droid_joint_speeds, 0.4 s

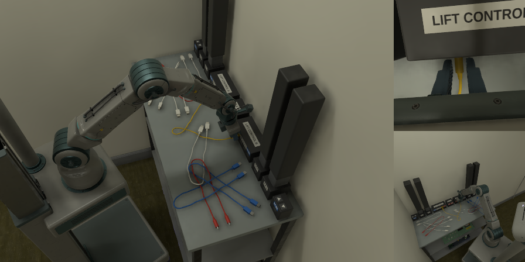R joints 26 43 13 96 -20 28 18, 642 -173 41, 26 -8 -96, -31 -95 0, 19. Torso joints 544. Base. Camera 0 -788 1168, 37 50 -78, 81 -59 0

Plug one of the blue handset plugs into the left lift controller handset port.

[0.01, -0.07, 0.02, 0.05, 0.02, 0.03, -0.01, 0.83, 0.000, -0.001, 0.000, -0.001]
